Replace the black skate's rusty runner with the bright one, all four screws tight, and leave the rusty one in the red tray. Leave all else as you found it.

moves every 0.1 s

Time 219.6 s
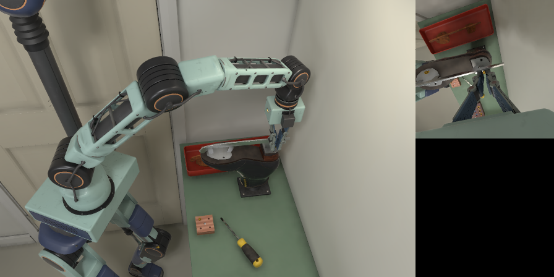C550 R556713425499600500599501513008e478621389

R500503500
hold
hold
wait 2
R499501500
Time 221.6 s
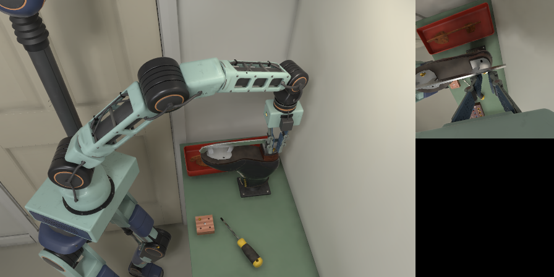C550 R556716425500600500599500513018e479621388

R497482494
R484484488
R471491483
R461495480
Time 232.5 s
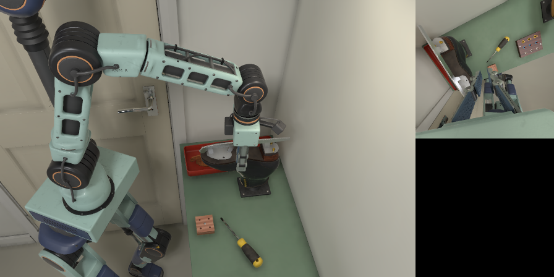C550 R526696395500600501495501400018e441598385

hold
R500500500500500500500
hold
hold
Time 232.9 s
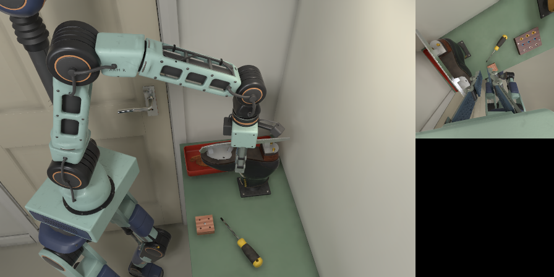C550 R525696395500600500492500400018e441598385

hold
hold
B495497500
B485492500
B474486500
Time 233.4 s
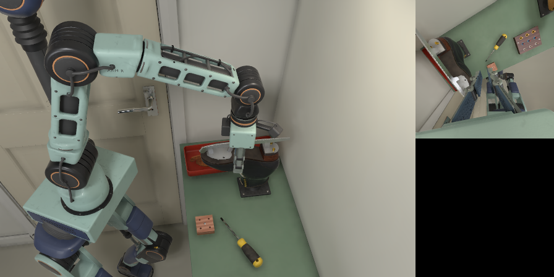C550 R523696394500600500492500400018e438598384

R498499500 B465481500
B457476499
B451472499
B448470500
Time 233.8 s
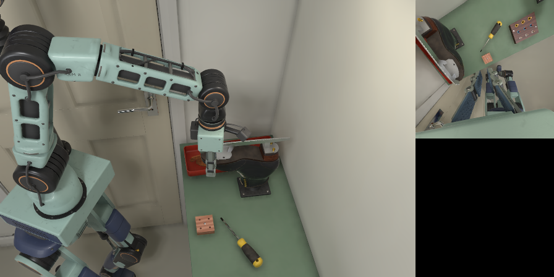C550 R502696391500600500492500400018e418598381

B444468500
B444469499
B446470499
B450472500
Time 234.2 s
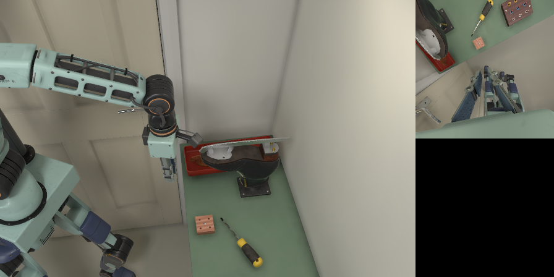C550 R474696386500600500492500400018e390598376

B454474500
B461478500
B471484500
B480489500
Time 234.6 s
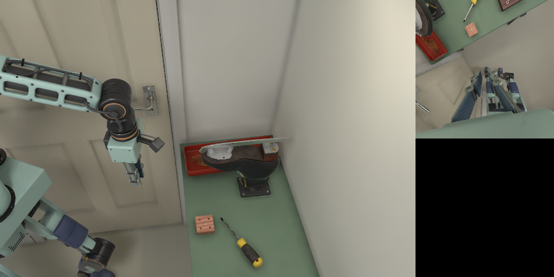C550 R454696383501600500492500400018e370598373

B489494500
hold
hold
hold
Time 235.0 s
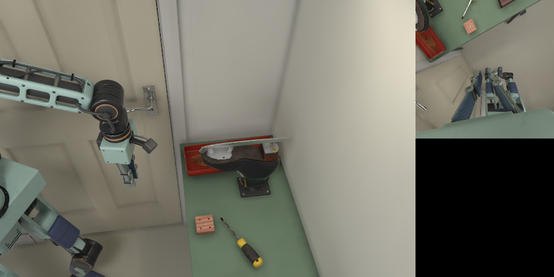C550 R451696383500600500492500400018e367598373

hold
hold
hold
R497509500500500502497
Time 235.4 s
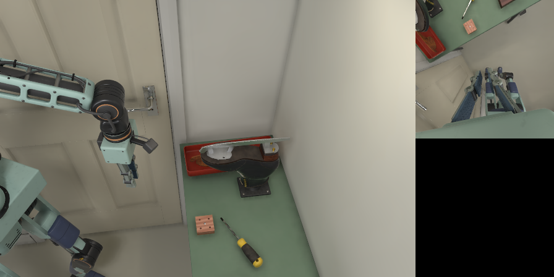C550 R451696383500600500492500400018e367598373

R493519499500500504500
R489531499500500505500
R485540499501500507500
R482545498501500509500
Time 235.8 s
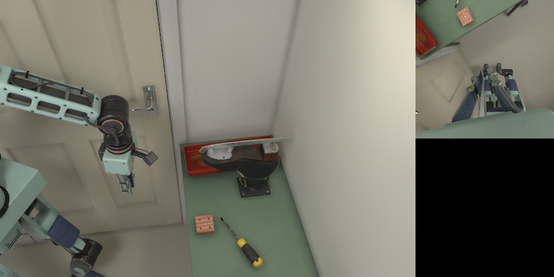C550 R446709383492600501492500400015e373600372

R483546498501500509500
R482547498501500508500
R482546498500501508500
R482546498500501508500
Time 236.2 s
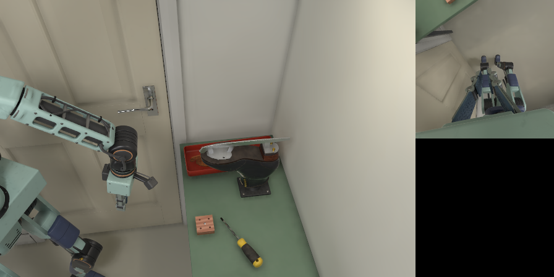C550 R438730382479598502491500400015e385606371

R483545499501500508500
R482547499501500509500
R483546498501500509500
R483547498501500508500
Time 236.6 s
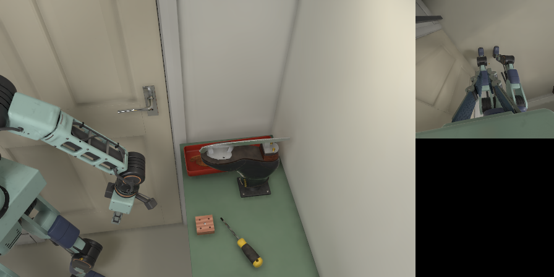C550 R431751381465594503491500400015e399616369

R483545498500500508500
R482545499500500509500
R481546499501500510500
R481545499501500510500
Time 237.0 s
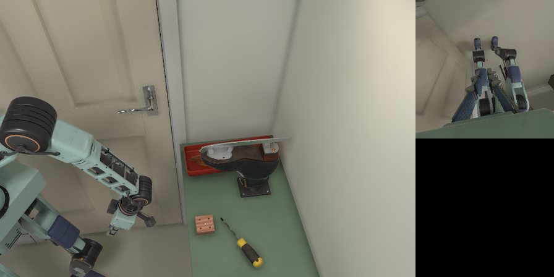C550 R422771381452588504491500400015e414632368

R480545499501500511500
R479545499501500512500
R479543499501500512500
R476544500501500514500
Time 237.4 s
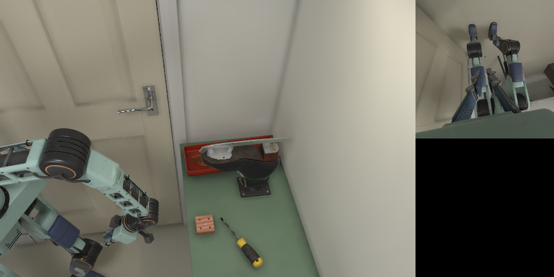C550 R413791380436577506491500400015e425654367

R475543501501500515500
R475542501501500516500
R474542501502500517500
R474542501502500516500
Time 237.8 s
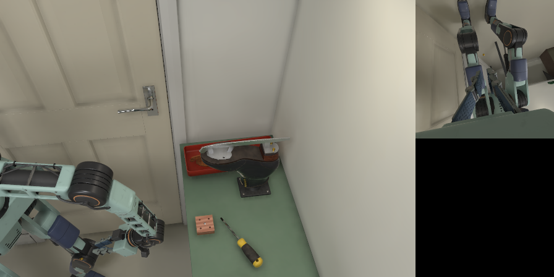C550 R401810381419558507491500400015e431685367

R475540500501500515500
R477534501501500513500
R481526502501500510500
R486518502501500507500
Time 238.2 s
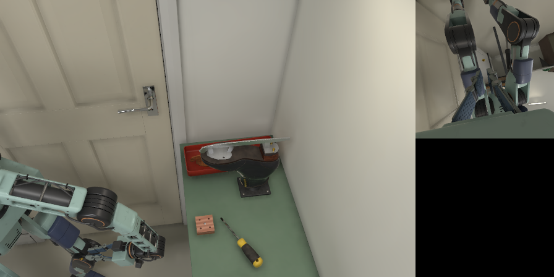C550 R391825381409540508491500400015e426713368

R488514501500500505500
R494508500500500503500
R498503500
hold
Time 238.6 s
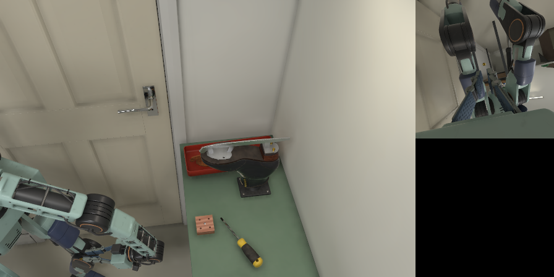C550 R388829381406534508491500400015e423722369

hold
hold
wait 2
R501500500
hold
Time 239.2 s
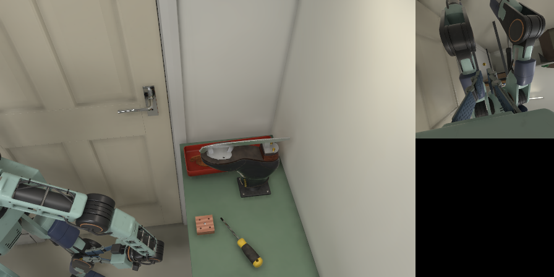C550 R388829382407535508491500400015e423721369

hold
hold
R497501497500507501503
R495502494500515502500
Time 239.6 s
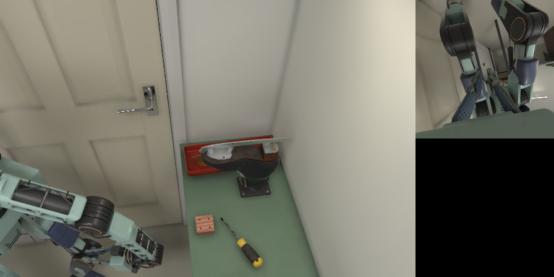C550 R387829381407534515484500401018e423722367

R494502493501518502500
R494502494501516502500
R493503497500510502500
R493505500
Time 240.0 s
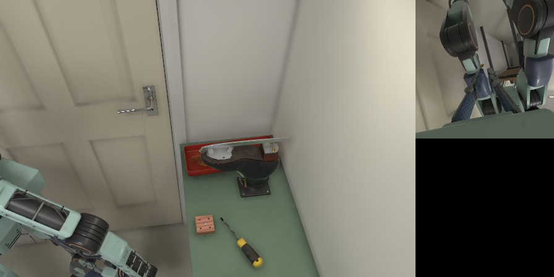C550 R384830379411531533465500406018e420724355

R494505502
R496504502
R496504502
R497503501
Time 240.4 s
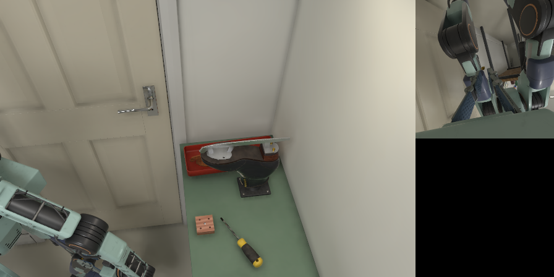C550 R382832380411531533465500406018e419725355

R498502501
R498502501
hold
hold
R500500500
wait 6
